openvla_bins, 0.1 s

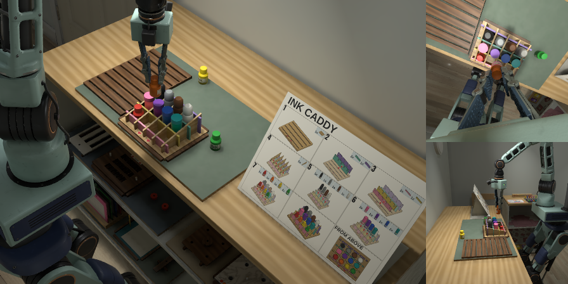R -156 -179 1407, -4 70 71, 99 11 -5, 21. Base. Camera 1910, 5 -70 -71

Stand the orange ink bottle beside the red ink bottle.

123 140 140 128 128 128 0 128 128 128
